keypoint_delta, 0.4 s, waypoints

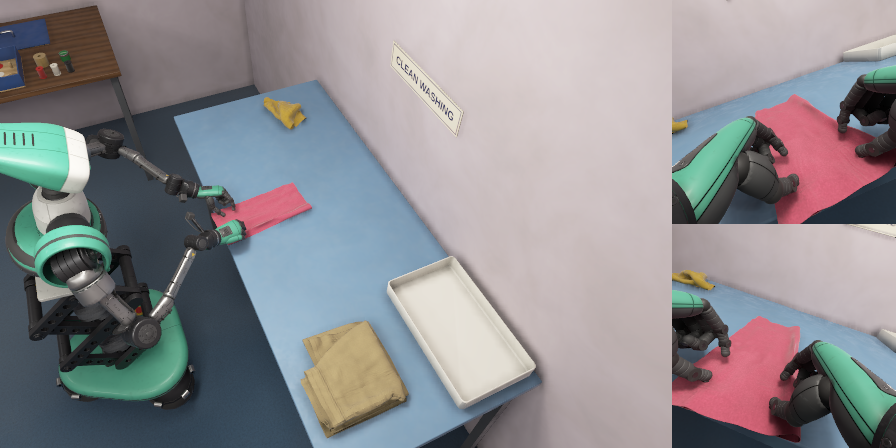R -337 1498 1187, 11 86 50, 85 -34 40, 15, tips 16 26 125, 15 69 126, 6 44 74, -10 40 66, -22 39 59. L -384 1498 1286, 46 86 -23, -85 35 -40, 16, tips 16 -25 124, 15 -69 125, 6 -44 74, -10 -40 66, -22 -39 59. Base. Camera 2320, 2 77 63, 100 -2 0

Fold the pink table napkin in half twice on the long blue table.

R487501495496502497505499501t498495500i500500500m500500500l500500500 L487501494495502497505498502t498506501i500500500m500500500r500500500l500500500
